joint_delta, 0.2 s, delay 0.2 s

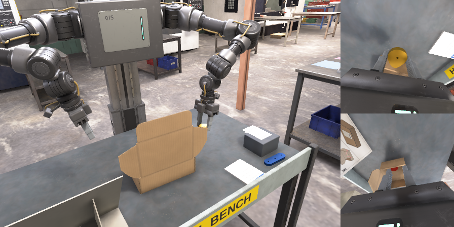R joints 87 51 -103 125 -64 -5 69, 407 -251 252, -1 26 -97, -100 -4 0, 30. L joints 75 44 -110 116 -55 -21 77, 404 242 139, 4 -17 -98, 98 22 0, 49. Torso joints 916. Base. Camera 1191 -257 680, -82 35 -45, 41 91 -5

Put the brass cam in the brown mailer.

R501501500501500501500500 L505312519424459515568490 B500500500
